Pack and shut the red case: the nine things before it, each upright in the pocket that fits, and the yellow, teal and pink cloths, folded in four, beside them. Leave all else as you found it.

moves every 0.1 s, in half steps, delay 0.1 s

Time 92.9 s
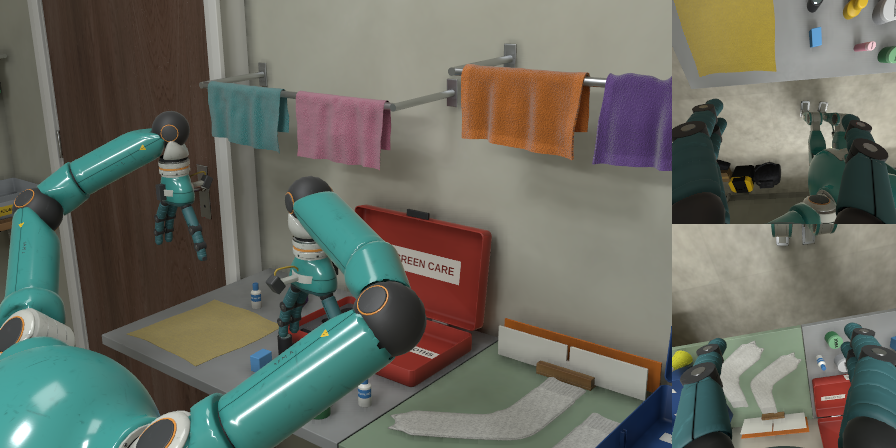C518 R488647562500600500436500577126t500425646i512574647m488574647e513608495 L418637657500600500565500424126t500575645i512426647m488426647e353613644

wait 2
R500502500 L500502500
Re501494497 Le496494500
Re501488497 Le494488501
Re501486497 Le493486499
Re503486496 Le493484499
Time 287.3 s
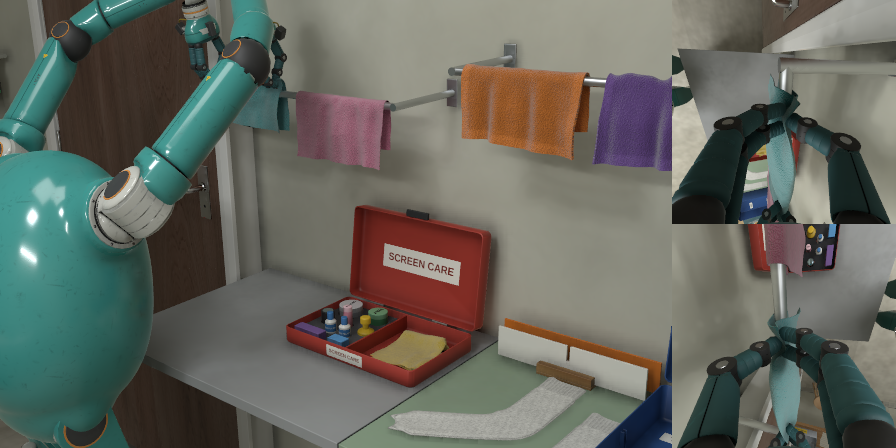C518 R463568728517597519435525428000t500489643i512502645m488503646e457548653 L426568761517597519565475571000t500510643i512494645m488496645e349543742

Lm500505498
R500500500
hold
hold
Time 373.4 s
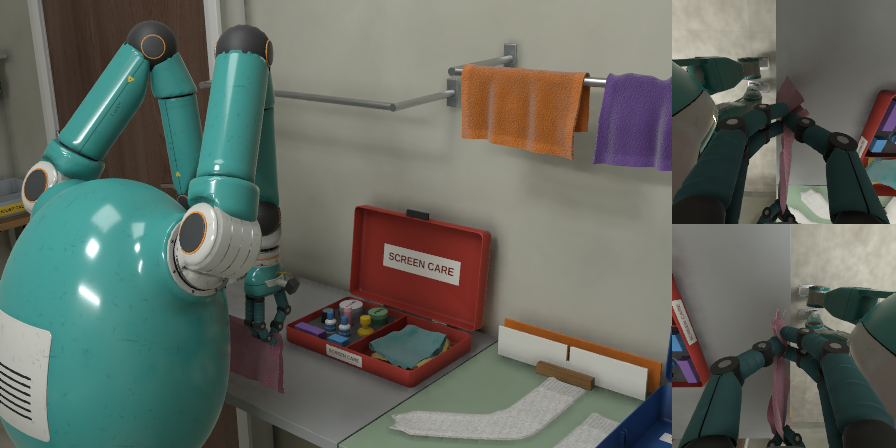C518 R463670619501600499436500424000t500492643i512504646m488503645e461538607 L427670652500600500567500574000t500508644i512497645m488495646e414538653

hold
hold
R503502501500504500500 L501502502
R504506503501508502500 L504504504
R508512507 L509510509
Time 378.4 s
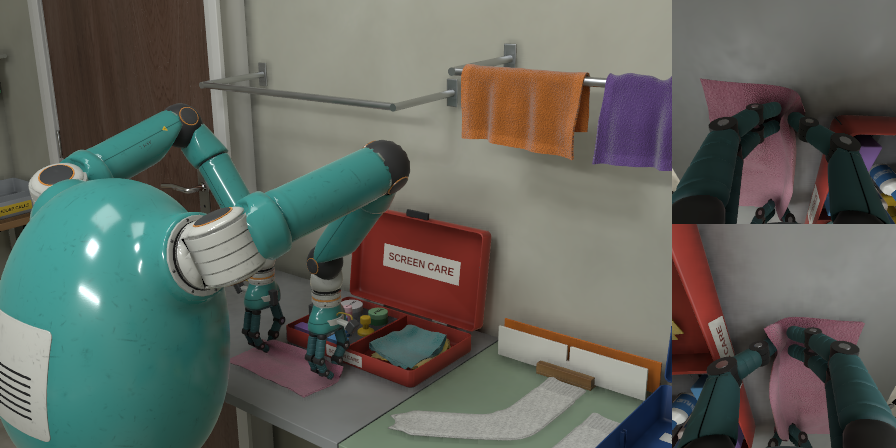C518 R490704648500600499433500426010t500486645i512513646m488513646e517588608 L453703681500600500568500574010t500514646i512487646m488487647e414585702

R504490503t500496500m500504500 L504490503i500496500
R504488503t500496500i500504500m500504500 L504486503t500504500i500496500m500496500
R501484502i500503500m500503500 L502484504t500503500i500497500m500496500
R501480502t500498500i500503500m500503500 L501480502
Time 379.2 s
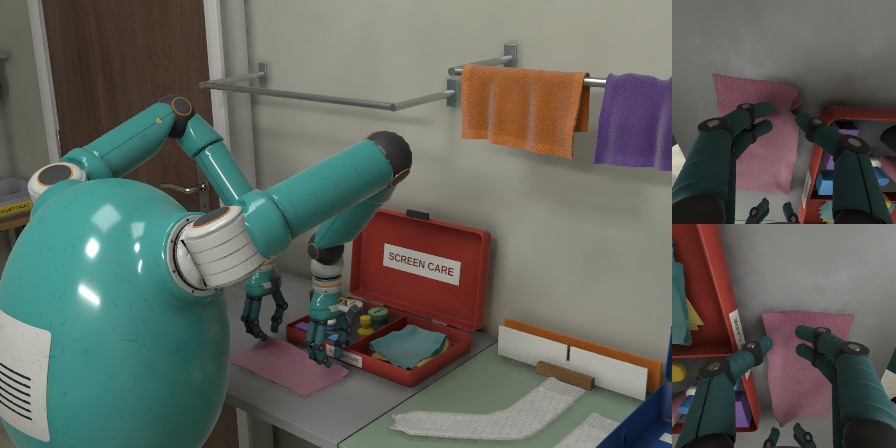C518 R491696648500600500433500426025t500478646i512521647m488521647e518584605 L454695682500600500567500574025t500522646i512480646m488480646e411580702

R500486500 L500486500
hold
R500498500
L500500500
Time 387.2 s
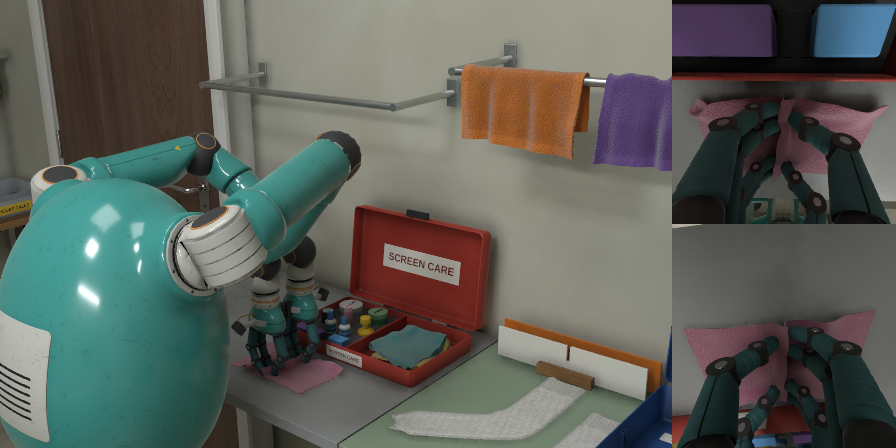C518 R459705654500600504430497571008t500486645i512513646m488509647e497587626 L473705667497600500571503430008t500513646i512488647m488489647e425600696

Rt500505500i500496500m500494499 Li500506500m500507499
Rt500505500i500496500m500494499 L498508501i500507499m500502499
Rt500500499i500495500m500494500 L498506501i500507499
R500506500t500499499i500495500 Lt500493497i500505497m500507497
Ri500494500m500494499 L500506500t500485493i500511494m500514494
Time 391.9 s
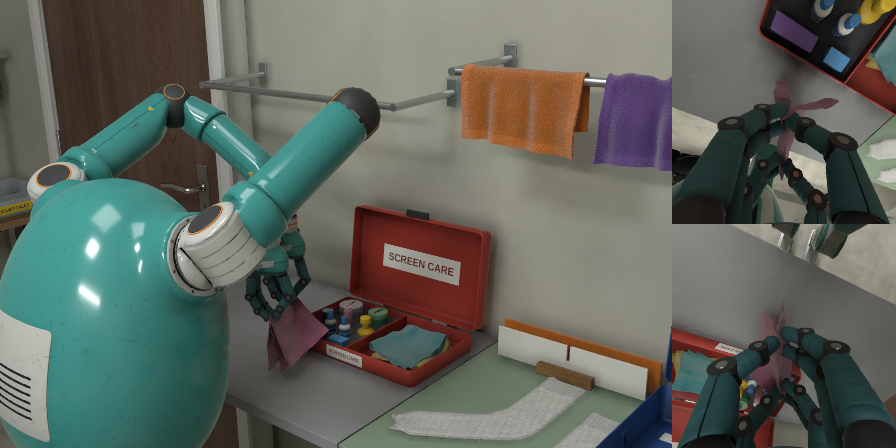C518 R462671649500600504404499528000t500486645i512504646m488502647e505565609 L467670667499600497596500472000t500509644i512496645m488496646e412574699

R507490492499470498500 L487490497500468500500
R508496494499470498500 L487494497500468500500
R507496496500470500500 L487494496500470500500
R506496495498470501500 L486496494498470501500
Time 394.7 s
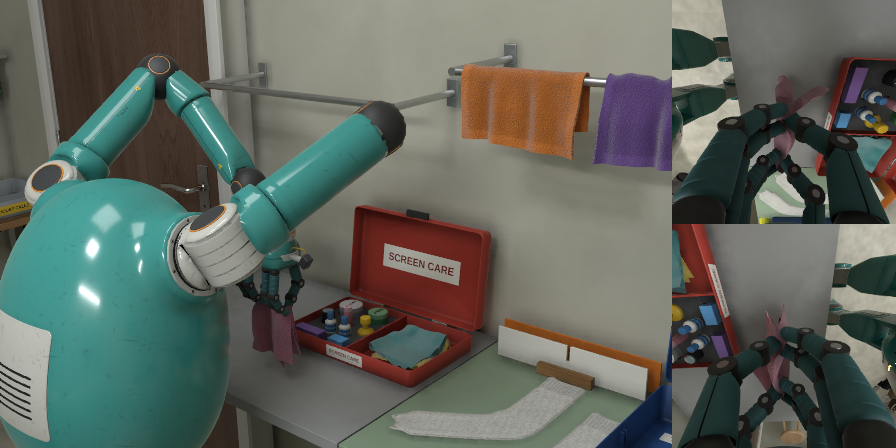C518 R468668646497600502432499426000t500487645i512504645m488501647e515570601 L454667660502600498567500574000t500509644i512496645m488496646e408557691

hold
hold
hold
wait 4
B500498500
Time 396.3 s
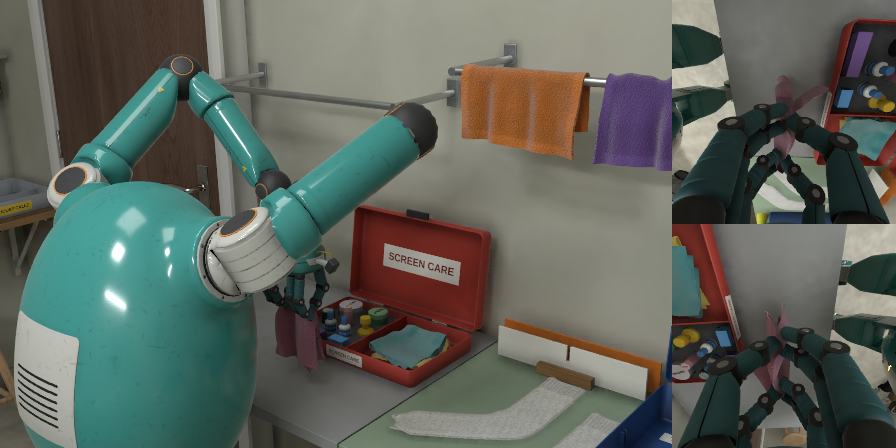C518 R483668638497600502432499427000t500487645i512504645m488501647e528570594 L468667652502600498568500574000t500509644i512496645m488496646e420557684

B510465499
B509466499
B509467499
B508469500
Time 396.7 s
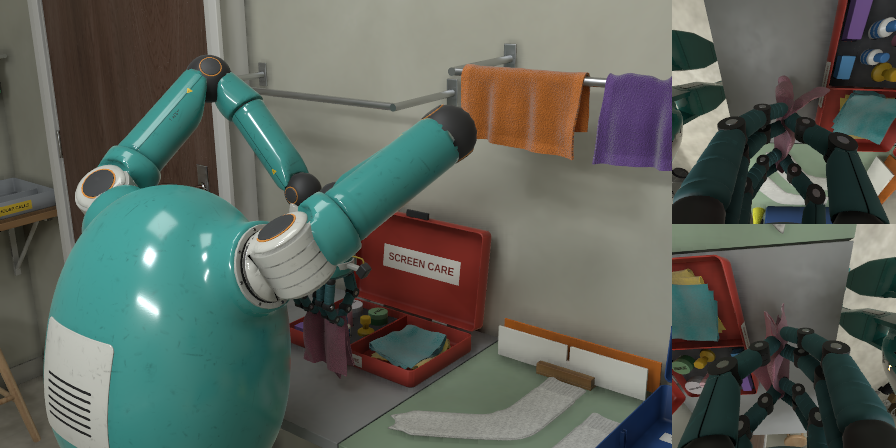C518 R497668631497600502432499427000t500487645i512504645m488501647e542570586 L483667645502600498568500573000t500509644i512496645m488496646e435557677

B507473500
B506478499
B505483499
B503488500
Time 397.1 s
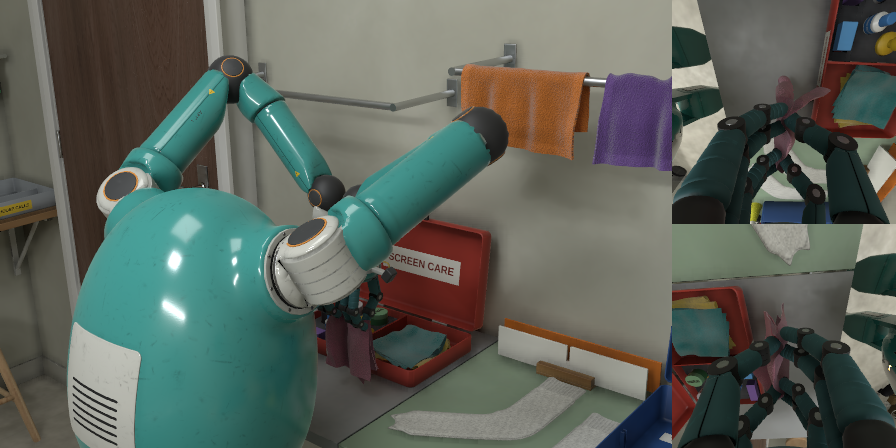C518 R508668625497600502432499427000t500487645i512504645m488501647e553570580 L493667639502600498568500573000t500509644i512496645m488496646e446557671

B501494500
hold
hold
hold
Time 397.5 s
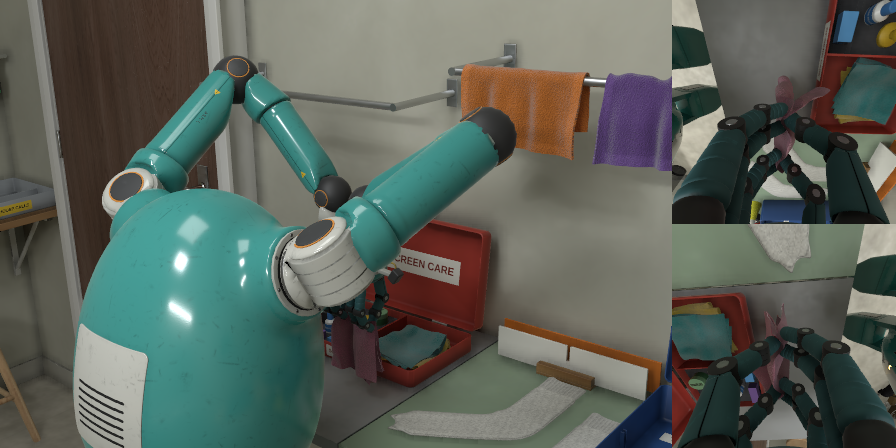C518 R510668624497600502432499427000t500487645i512504645m488501647e556570579 L495667638502600498568500573000t500509644i512496645m488496646e449557670

hold
hold
hold
hold
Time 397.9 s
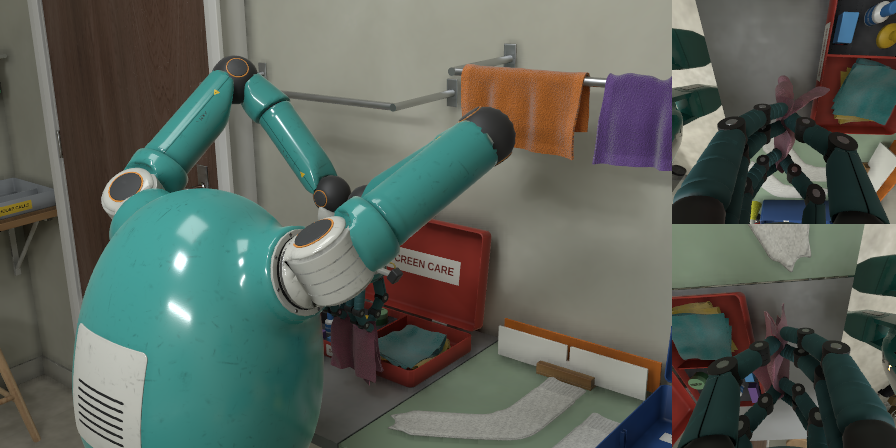C518 R509668624497600502432499427000t500487645i512504645m488501647e556570579 L495667638502600498568500573000t500509644i512496645m488496646e449557670

hold
hold
hold
hold
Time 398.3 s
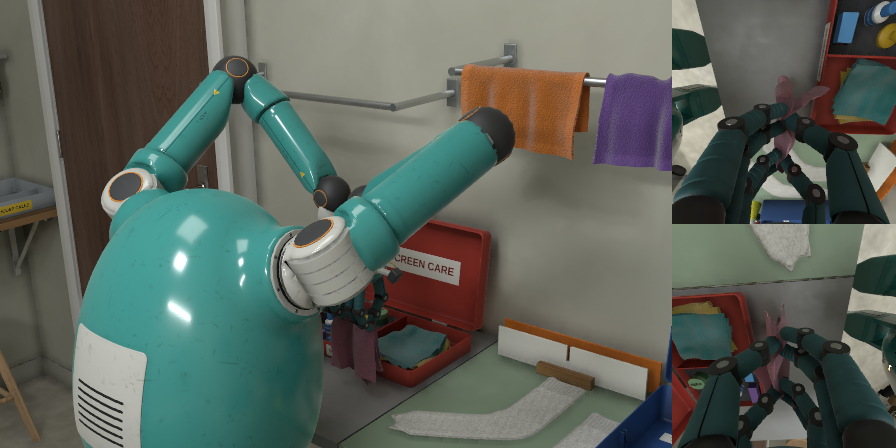C518 R509668624497600502432499427000t500487645i512504645m488501647e556570579 L495667638502600498568500573000t500509644i512496645m488496646e449557670

hold
hold
hold
hold
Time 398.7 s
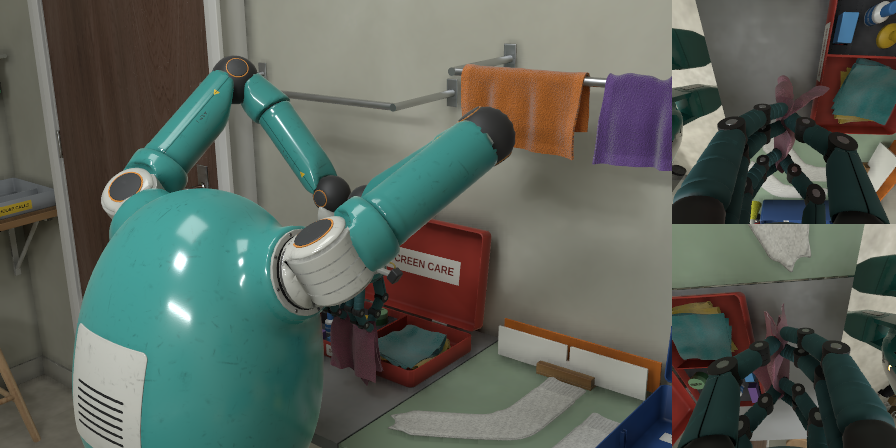C518 R509668624497600502432499427000t500487645i512504645m488501647e556570579 L495667638502600498568500573000t500509644i512496645m488496646e449557670

R500502500498500501500 L500502500496500502500
R501506502496500504500 L499506503496500504500
R500510504491500509500 L498510505491500509500
R501512506487500513500 L500514504487500513500
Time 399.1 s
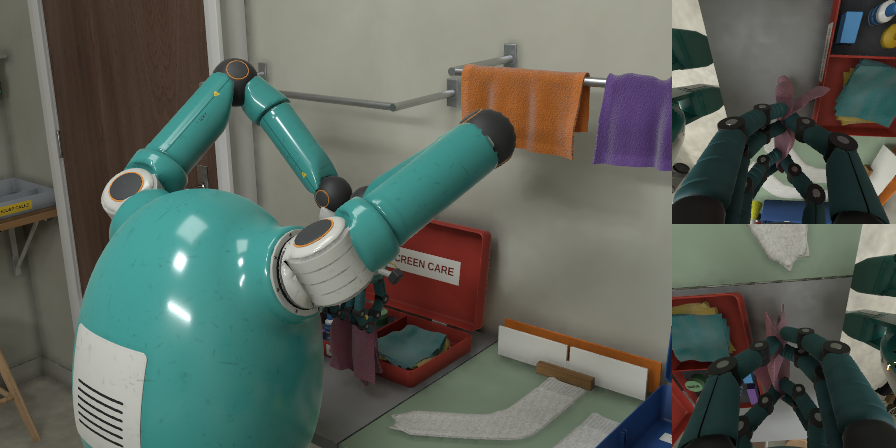C518 R509668624496600500432497427000t500487645i512504645m488501647e556571579 L495667638501600496568503573000t500509644i512496645m488496646e449559671

R499516507485498514500 L501516506485500514500
R499516507483498515500 L499516507485498514500
R499516507483500515500 L499516507483498515500
R501516506485500514500 L499516507483500515500
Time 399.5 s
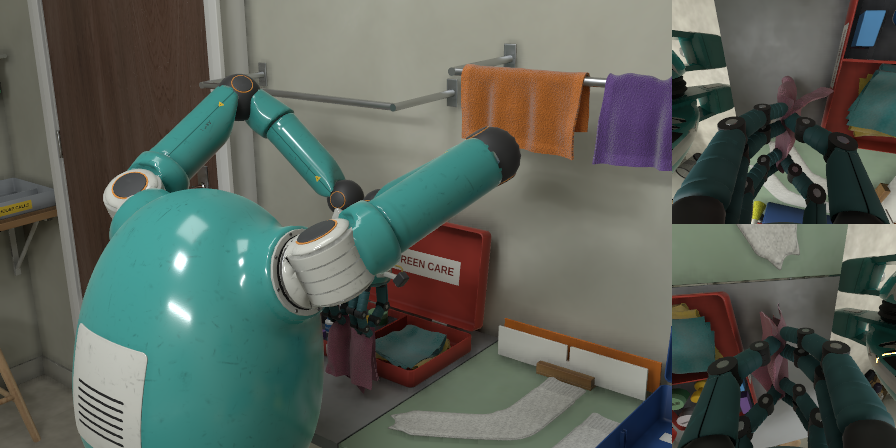C518 R509671626485598489433482428000t500487645i512504646m488501647e559578581 L495671639491598485567517573000t500509644i512496645m488496646e449567677

R504514507485500514500 L501516506483500515500
R505514509485500514500 L504514507485500514500
R508516512489498510500e498526514 L506514512489500510500
R513514516494498505500e496518513 L509516518494500505500m500515492
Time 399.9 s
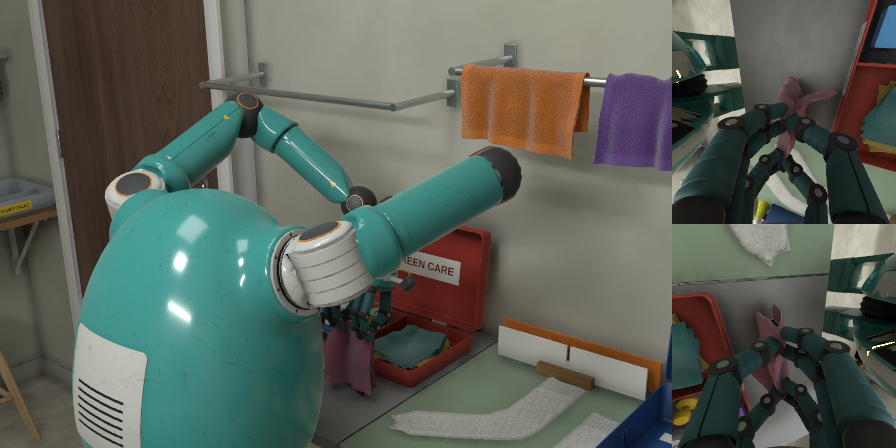C518 R510675627474594476437465431000t500488645i512504646m488501647e560587583 L495674641479594472563535569000t500509644i512496645m488496646e450577681

R514512520e495514512 L514514518
R517510520 L519510520
R520508521 L520508521
R521508523 L521508523
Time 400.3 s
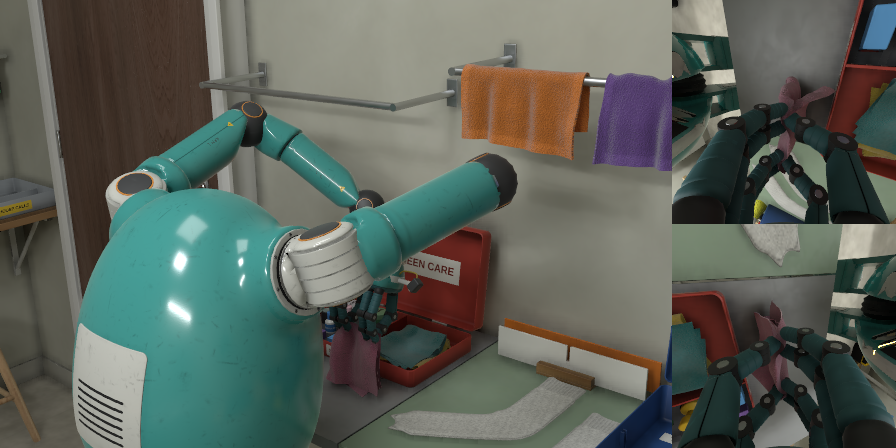C518 R513678631472593474438462431000t500488645i512504646m488501647e559590586 L498677645477593470563537568000t500509644i512496645m488496646e452582682

R521508523 L521506523
R520508521 L520508521
R520508521 L520508521
R520506521 L520508521
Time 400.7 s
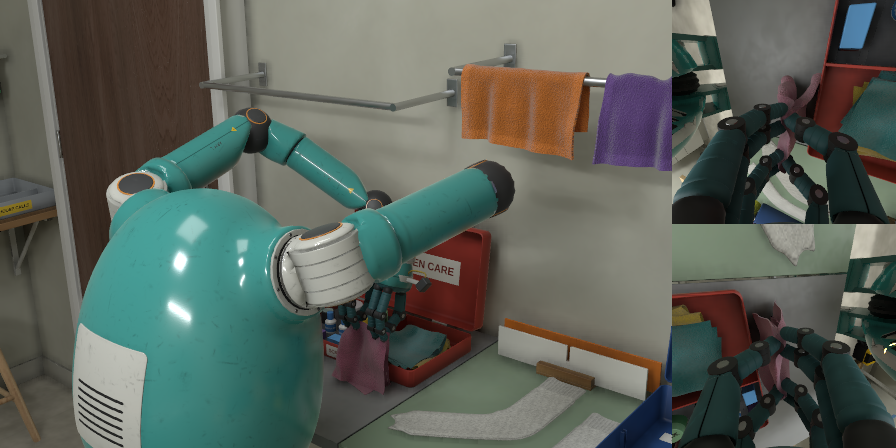C518 R518679636472593474438462431000t500488645i512504646m488501647e558594588 L503678650477593470563537568000t500509644i512496645m488496646e454585682

R520506521e492506511 L520506521
R519506520e492506511 L517506520
R513506516e495506507 L513506516
R507504510 L509504509
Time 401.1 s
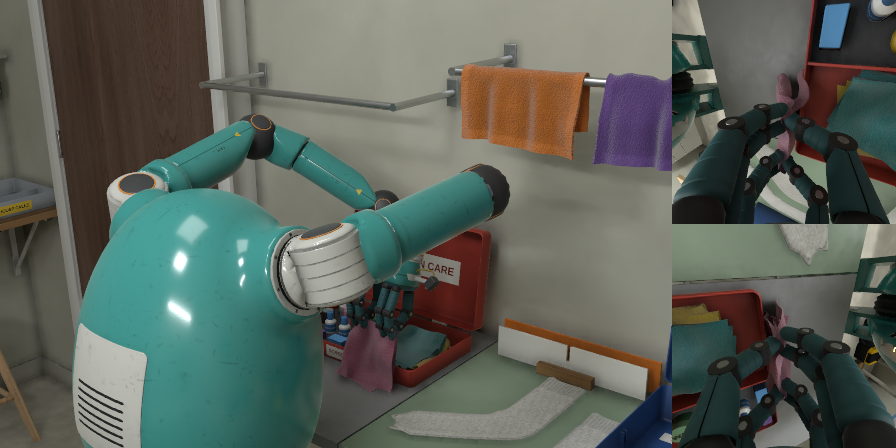C518 R522681641473593474438463431000t500488645i512504646m488501647e557596590 L507680654478593470563537568000t500509644i512496645m488496646e456588681

hold
hold
hold
hold
hold
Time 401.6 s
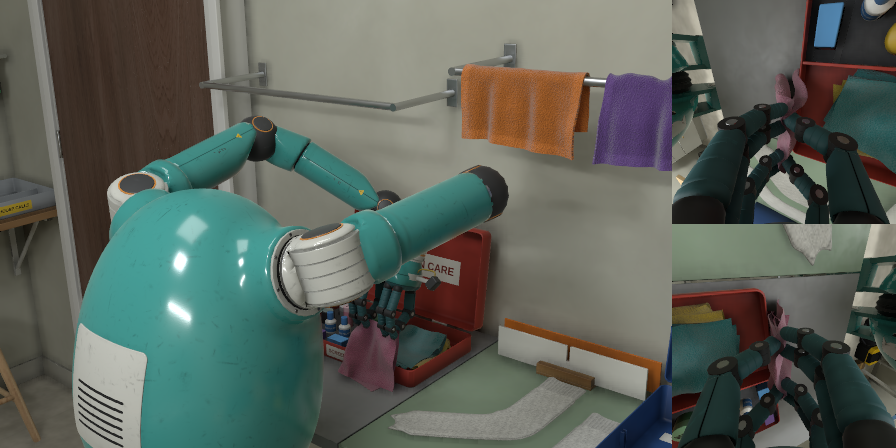C518 R522681641473593474438463431000t500488645i512504646m488501647e556596591 L508680655478593470563537568000t500509644i512496645m488496646e457589681

hold
hold
L498500501
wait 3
R504502503 L502502504
R505504506502500499500 L506504508502498499500
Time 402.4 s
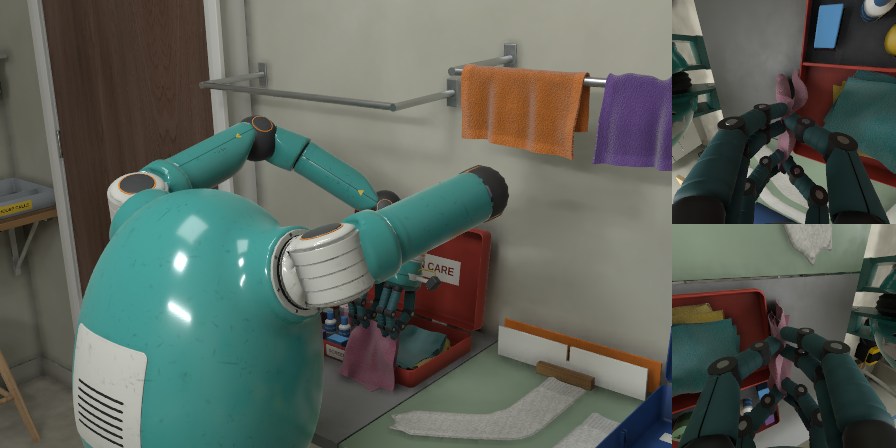C518 R522681642473593475438463431000t500488645i512504646m488501647e556596591 L507680655478593470563537568000t500509644i512496645m488496646e456589681

R511508512504500498500 L511506512504498498500
R515508517506502495500 L514508515504500496500
R518510518506502495500 L518510518506500495500
R518510518506500495500 L519510520506500495500
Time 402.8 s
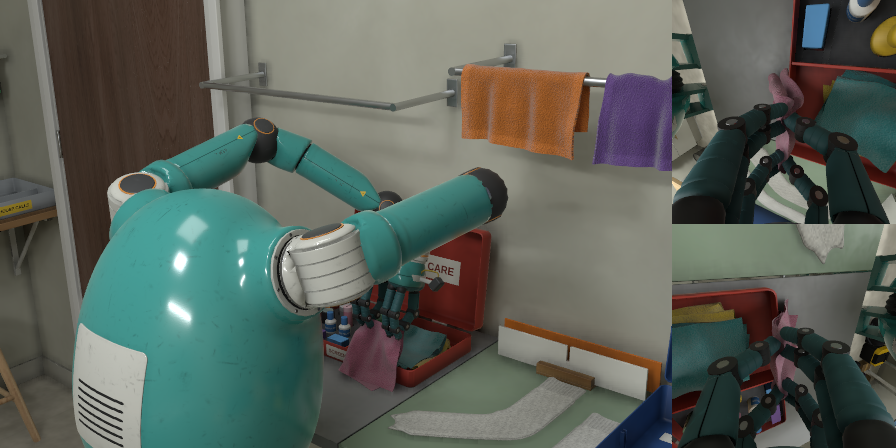C518 R525682644474594477437466431000t500488645i512504646m488501647e556597591 L510681657479594472563535570000t500509644i512496645m488496646e457590681

R517512520506500495500 L519512520506500495500
R517512520506500495500 L519512520506500495500
R519510520506500495500e493500508 L518510518506500495500
R519510520507500492500 L519510520507500492500
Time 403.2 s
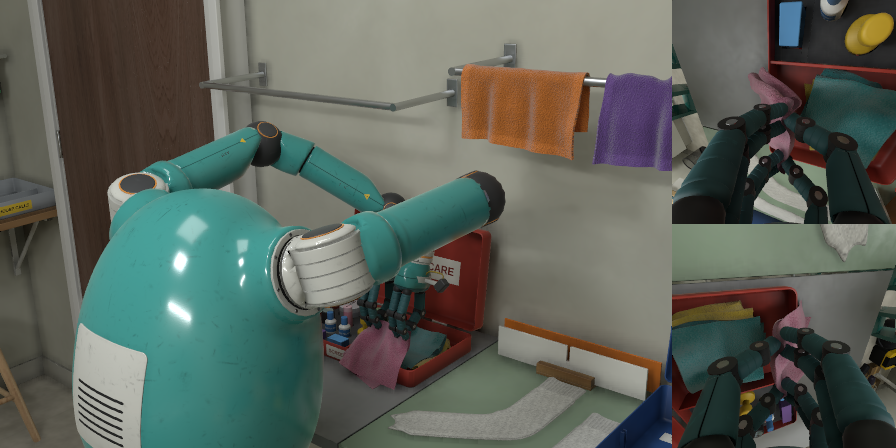C518 R529685648478596481435471429000t500488645i512504646m488501647e555599592 L514684662483596477564529571000t500509644i512496645m488496646e459592680

R519510520507500492500 L517510520507500492500
R516512519506500495500 L516512519506500495500
R517512520506500495500 L518512518506500495500
R519512520506502495500 L519512520506500495500
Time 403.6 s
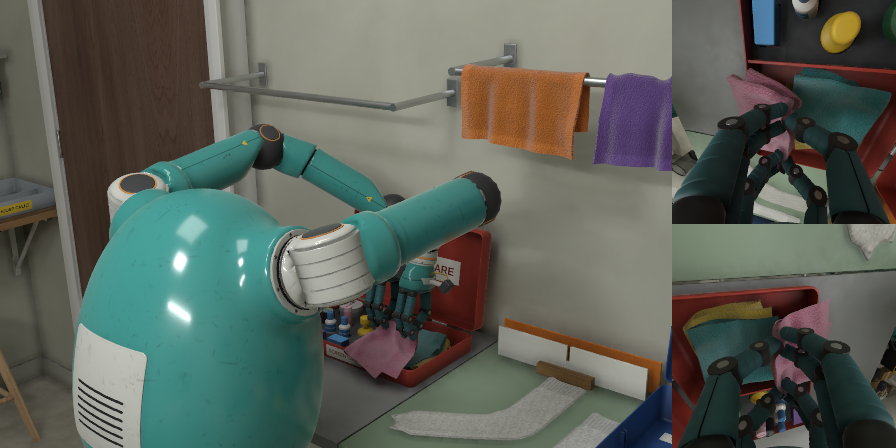C518 R533687653483598487434479428000t500488645i512504645m488501647e554600594 L518687667488598482566521572000t500509644i512496645m488496646e460593680

R518514518508502494500 L517512520506498495500
R518514518508500494500 L516514519508500494500
R517512520506500495500 L518512518508500494500
R517512520506500495500 L518512518506500495500
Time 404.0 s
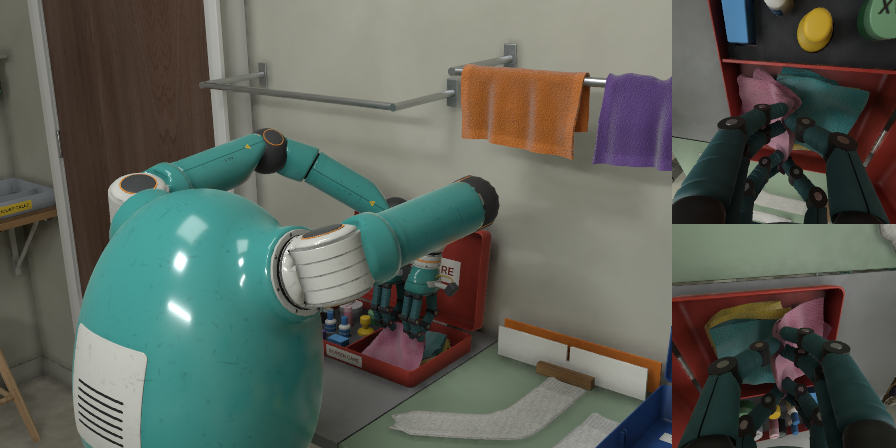C518 R537690657487599492433485427000t500488645i512504645m488501647e553602595 L522689671492599487566515573000t500509644i512496645m488496646e461595679

R516514519508500494500 L517514520505500493500
R518514518507500492500e493502508 L517514520507500492500
R519512520505500493500e489502510 L518512518508500494500
R517512520506500495500 L518512518506500495500
